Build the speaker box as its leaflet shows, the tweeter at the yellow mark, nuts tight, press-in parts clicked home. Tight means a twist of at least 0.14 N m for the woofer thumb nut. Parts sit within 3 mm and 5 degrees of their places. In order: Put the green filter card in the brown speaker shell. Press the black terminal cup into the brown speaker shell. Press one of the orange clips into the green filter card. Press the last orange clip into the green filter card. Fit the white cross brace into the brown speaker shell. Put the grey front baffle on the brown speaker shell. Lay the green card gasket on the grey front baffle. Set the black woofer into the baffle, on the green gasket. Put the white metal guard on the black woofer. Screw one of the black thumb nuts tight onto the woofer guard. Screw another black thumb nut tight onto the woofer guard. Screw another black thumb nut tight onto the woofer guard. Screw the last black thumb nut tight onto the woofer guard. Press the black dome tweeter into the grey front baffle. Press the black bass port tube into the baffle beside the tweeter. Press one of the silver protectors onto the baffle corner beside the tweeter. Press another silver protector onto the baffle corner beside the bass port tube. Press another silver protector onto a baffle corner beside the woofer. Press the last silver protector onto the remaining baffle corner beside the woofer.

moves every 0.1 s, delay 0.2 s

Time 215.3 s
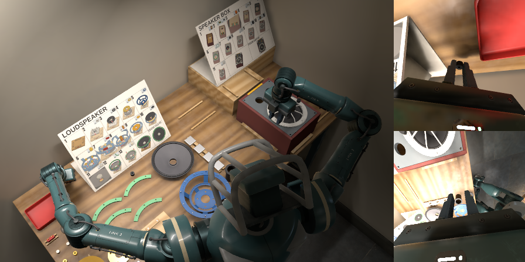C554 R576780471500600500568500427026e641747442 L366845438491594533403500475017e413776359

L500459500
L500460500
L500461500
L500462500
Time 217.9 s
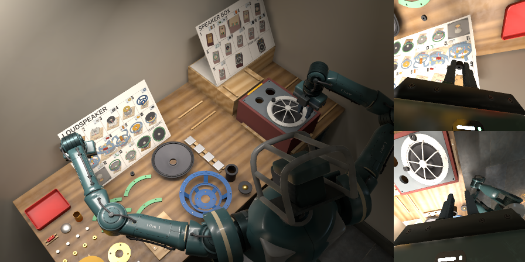C554 R608780480500600500568500427026e673747450 L399810446491594533403500474017e445766365

B497468501
B497470500
B497474500
B498478500
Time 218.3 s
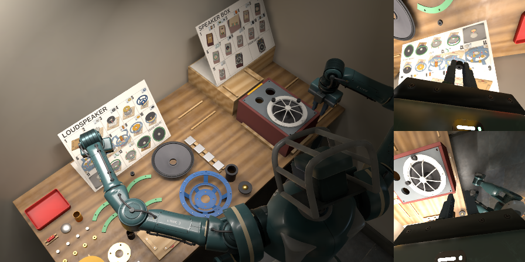C554 R622780483500600500569500427026e686747454 L412810449491594533403500474017e459766369

B498482500
B499487500
B499492500
B500497499
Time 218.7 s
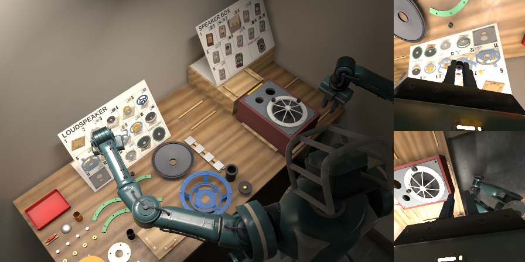C554 R630780485500600500569500427026e694747456 L420809451491594533403500474017e466766371

B500500488
B500501470
B500500453
B500500446
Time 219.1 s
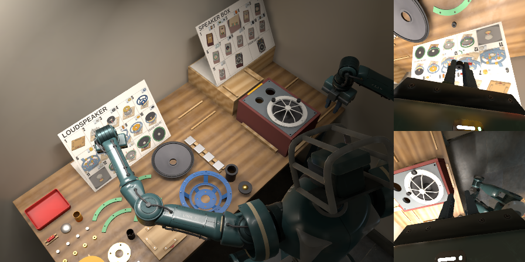C554 R634779484500600500566500425026e698747453 L424810458493594534402500478017e467766376

B500500447
B500500458
B500499475
hold
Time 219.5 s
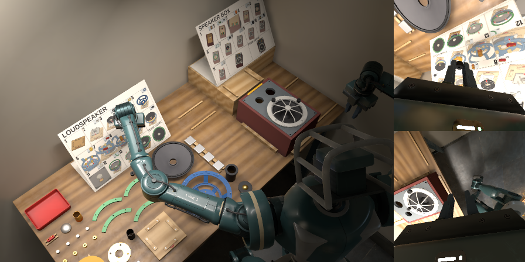C554 R652780478500600500553500415026e710747437 L440810484497594534400500493017e470766396

hold
hold
hold
hold
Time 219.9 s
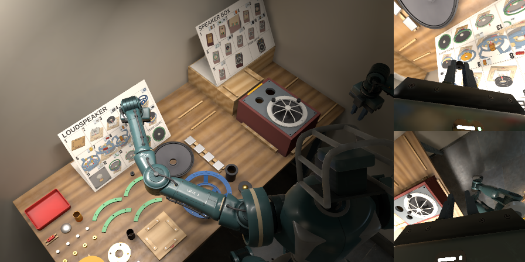C554 R654780477500600500552500415026e711747436 L442810486498594534400500494017e471766398

L515500501500499500500
L531500502500497500500
L544500503500496500500
L551500504500495500500
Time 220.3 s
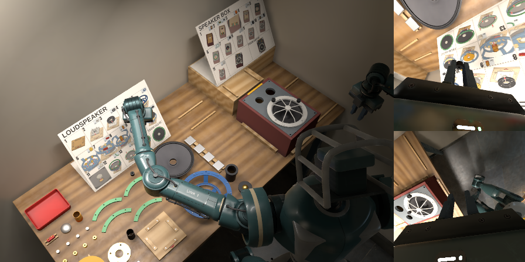C554 R654780477500600500552500415026e711747436 L448810487497594535400500492017e470766396

L554500504499495500500
L555500504499495499500e502496504
L556500505500495499500e504494509
L556500505500495499500e506495514
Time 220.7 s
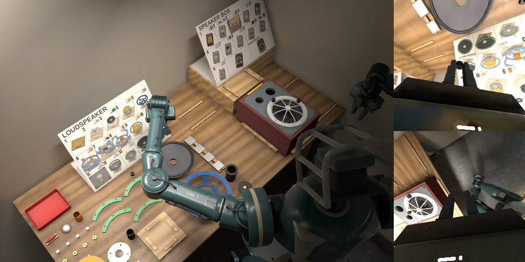C554 R654779477500600500552500415026e711747436 L471810489494594534401499485017e470766396

L555501504500495500500e508496518
L555500504500495500500e510496521
L555500504500495499500e512495523
L555500504500494499500e515495526
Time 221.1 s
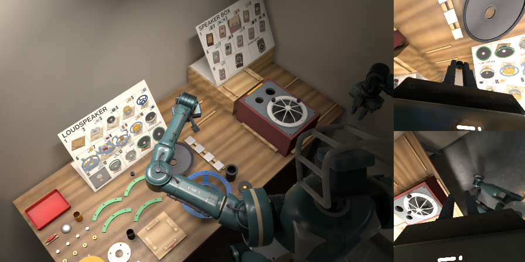C554 R654780477500600500552500415026e711747436 L495810491491594534403499477017e473764403

L555500505500494500500e518494528
L555501505500495500500e521495530
L555501504500495500500e524494530
L555500504500495499500e528494531
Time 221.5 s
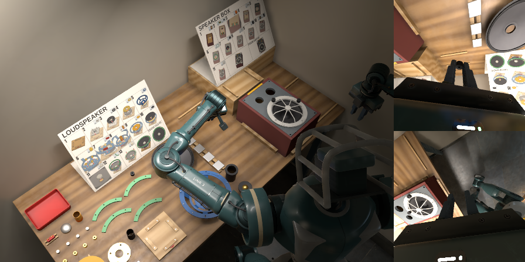C554 R654780477500600500552500415026e711747436 L519810494489594533405500469017e481761415

L555500504500495499500e531495531
L555500504500495500500e534495530
L556500504500495500500e539495530
L555500505500495500500e542496528
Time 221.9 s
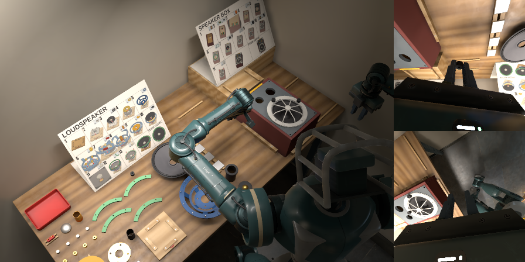C554 R654779477500600500552500415026e711747436 L540810495487594532407500463017e490759425

L554500505500495500500e542497524
L555500504500495499500e545498522
L555500504501495499500e549499520
L552501504501496500500e547499515
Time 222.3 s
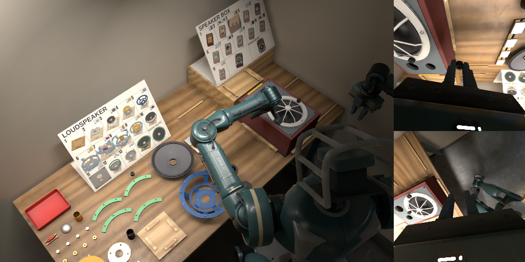C554 R654779477500600500552500415026e711747436 L564810498484594531410500456017e508758437

L541505503500497500500
L527507502500498500500
L513506501
hold
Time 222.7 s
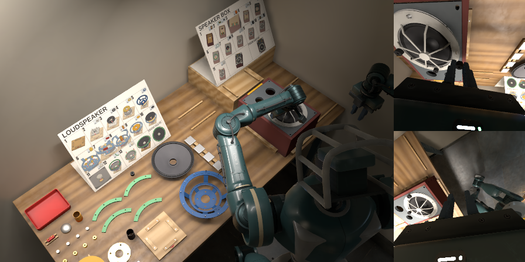C554 R654780477500600500552500415026e711747436 L584811499482594530413500450017e527757444

hold
hold
L499507500500499500500
L499513500
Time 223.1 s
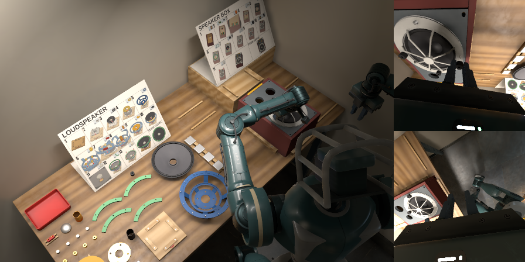C554 R654780477500600500552500415026e711747436 L586812500483594531413500450017e530758445

L499515500
L500511500
L500506500
hold
